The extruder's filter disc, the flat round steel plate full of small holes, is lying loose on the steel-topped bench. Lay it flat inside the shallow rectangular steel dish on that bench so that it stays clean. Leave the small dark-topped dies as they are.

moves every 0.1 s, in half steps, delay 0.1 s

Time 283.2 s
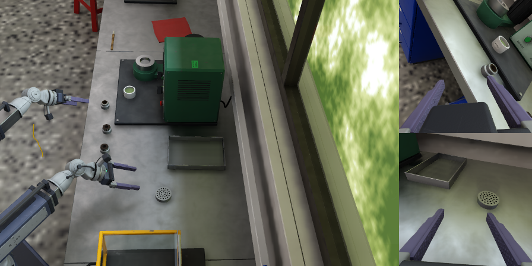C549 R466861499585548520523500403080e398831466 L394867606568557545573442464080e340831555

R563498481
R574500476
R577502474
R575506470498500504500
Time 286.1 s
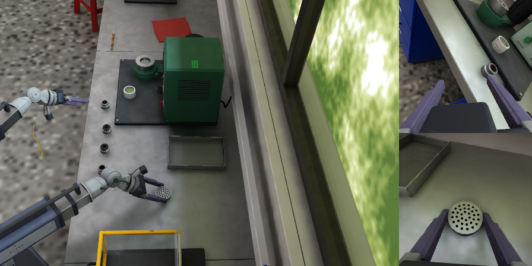C549 R492870490576563518523500403063e426831462 L394867606568557545573442464080e340831555

R505470504504500485500
R510458510505498479500
R521452529505494476500
R532450551505490476500
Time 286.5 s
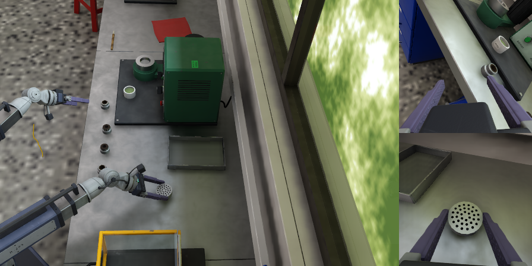C549 R493866491581555519523500403063e424831462 L394867606568557545573442464080e340831555

R546458578506486481500
R555468593505482486500
R561482604503480493500
R563490607500480497500
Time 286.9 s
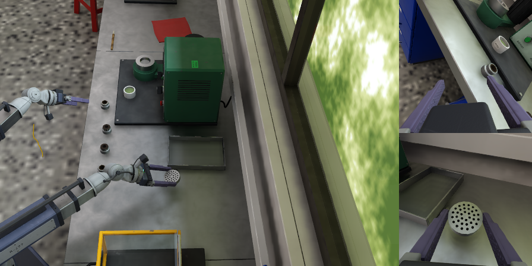C549 R501858504585543529532500405063e430831469 L394867606568557546573442464080e340831555

R561494609500480500500
R559496605500480500500
R553496597500480500500
R547496585500482500500
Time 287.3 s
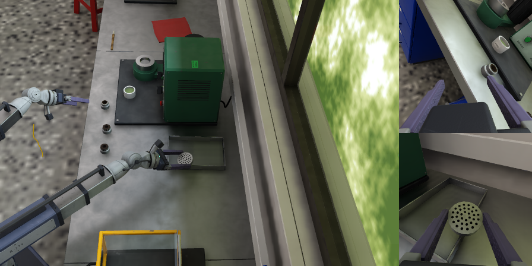C549 R514858526581542540544500410063e445831484 L394867606568557545573442464080e340831555

R533494563500486500500
R521494539500492500500
R508494519
hold
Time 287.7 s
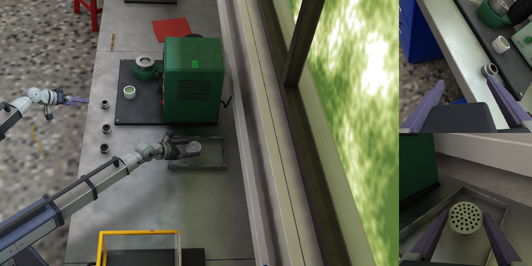C549 R521858539577542548553500415063e455831492 L394867606568557545573442464080e340831555

hold
hold
R503498500
R507500503500500503500
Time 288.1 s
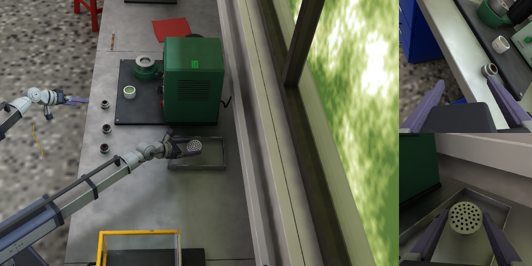C549 R522858540577542548553500415063e455831493 L394867606568557545573442464080e340831555

R512508503497500507500
R514518505494500509500
R512526506492500513500
R508530504491500514500
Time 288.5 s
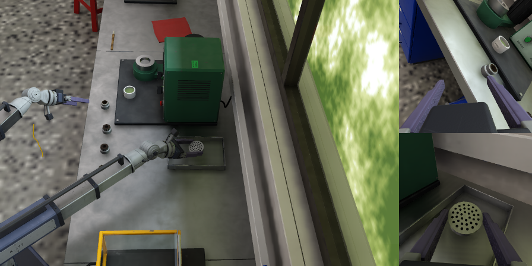C549 R524861541575547547553500415063e458831495 L394867606568557545573442464080e340831555

R503532500490500517500
R498530497489498515500
R495522496492500513500
R495514496494500509500
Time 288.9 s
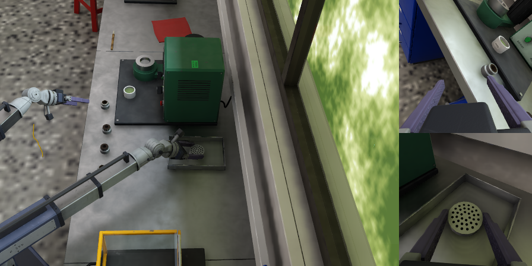C549 R525867542569558544553500415063e463831497 L394867606568557545573442464080e340831555

hold
hold
hold
R500498500500500500517
hold
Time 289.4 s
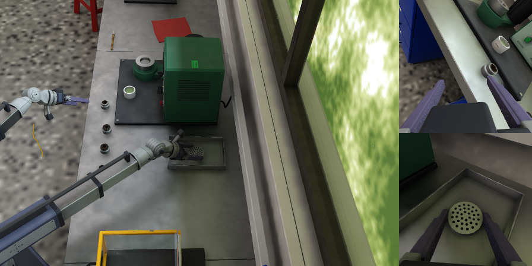C549 R524869542568560542553500415063e464831498 L394867606568557545573442464080e340831555

hold
hold
hold
hold
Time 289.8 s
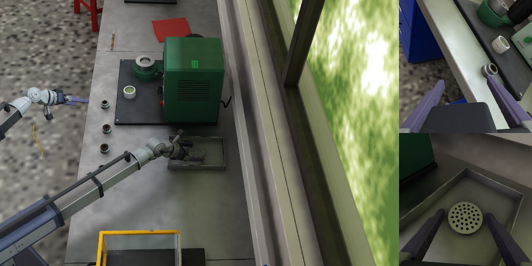C549 R525869542567561542553500415080e464831498 L394867606568557545573442464080e340831555

R499496498
R500490500502500496500
R501480502506500491500
R493466497509500486500
R483458490512500482500
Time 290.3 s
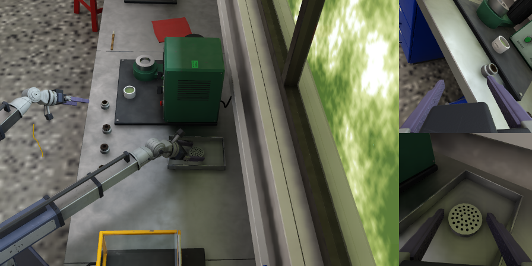C549 R525868542569558543553500415080e463831498 L394867606568557545573442464080e340831555

R458454476513500481500
R439456463512500482500
R424466454508500487500
R425480451504500492500
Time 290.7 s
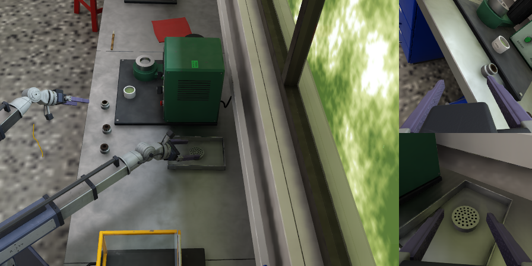C549 R518860538575546547553500415080e452831491 L394867606568557545573442464080e340831555

R438490459
R453496470502500499500
R475498483
hold
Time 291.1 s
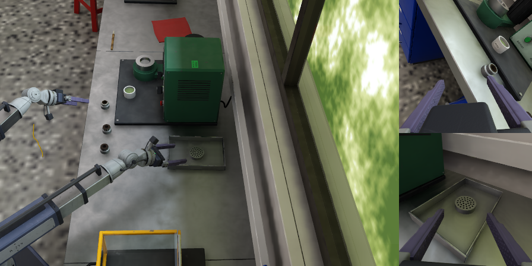C549 R505857530577542548553500415080e439831482 L394867606568557545573442464080e340831555

hold
hold
R500498500
hold
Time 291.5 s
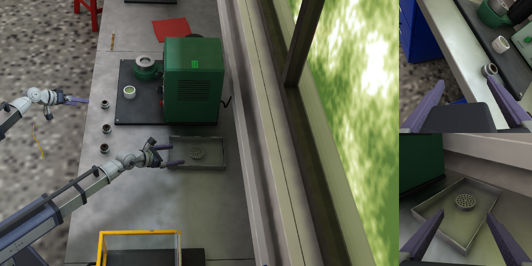C549 R504857529577542548553500415080e438831481 L394867606568557545573442464080e340831555

hold
hold
hold
hold
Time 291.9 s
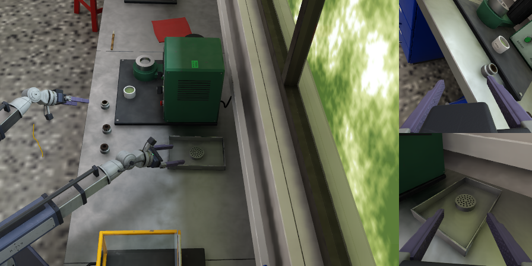C549 R504857529577542548553500415080e438831481 L394867606568557545573442464080e340831555

done
